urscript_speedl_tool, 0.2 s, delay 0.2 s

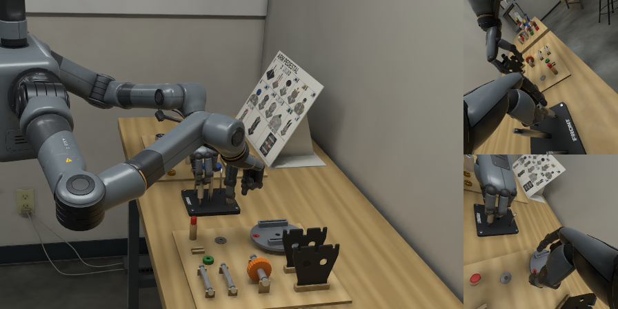R 67 729 1482, -1 100 0, 60 1 80, 32, tips 17 13 123, 26 79 125, 6 44 75, -13 40 67. L -36 767 1644, 6 100 -1, -40 4 92, 5, tips 17 -34 123, 24 -54 124, 6 -58 125, -14 -43 56. Base. Camera 1723, 2 39 92, 100 -6 0

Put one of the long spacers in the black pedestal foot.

speedl(in_tool([0.000, 0.000, 0.000, 0.00, 0.00, 0.00]), a=5) # right
rq_move(171) # right
set_thumb([0.000, 0.000, 0.000]) # right
set_index([0.000, 0.000, 0.000]) # right
set_middle([0.000, 0.000, 0.000]) # right
set_ring([0.000, 0.000, 0.000]) # right
speedl(in_tool([0.000, -0.003, 0.028, 0.02, 0.04, 0.00]), a=5) # left
rq_move(255) # left
set_thumb([0.004, -0.006, -0.004]) # left
set_index([0.000, 0.000, 0.000]) # left
set_middle([0.000, 0.005, 0.000]) # left
set_ring([0.000, 0.000, 0.000]) # left
set_base([0.000, 0.000, 0.00])
